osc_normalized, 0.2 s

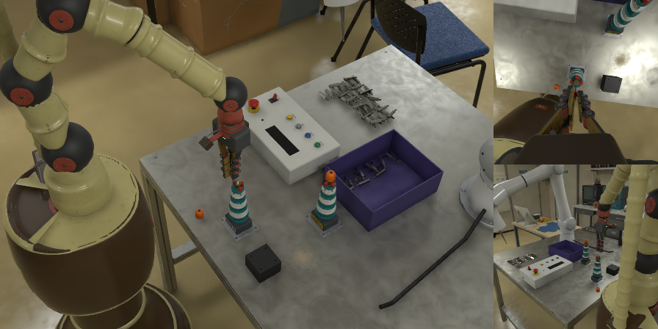R 420 -130 252, 0 2 -100, 35 -94 -1, 6. Base. Camera 39 -1154 1498, 25 62 -74, 92 -39 -1

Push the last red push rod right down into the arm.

[0.000, -0.002, -0.113, 0.000, 0.000, 0.000, 1.00, 0.000, 0.000, 0.000]
